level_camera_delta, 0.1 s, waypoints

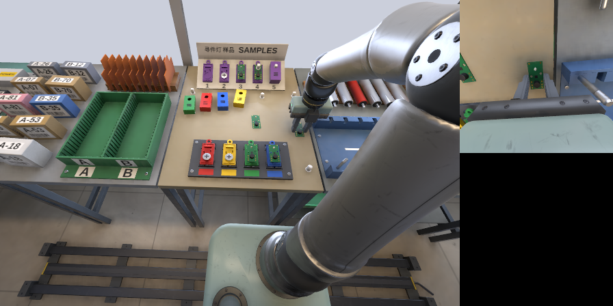R 240 501 424, 0 100 0, 100 0 -4, 29. Camera 513, 0 84 54, 100 0 0

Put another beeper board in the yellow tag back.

R490480500500500500496
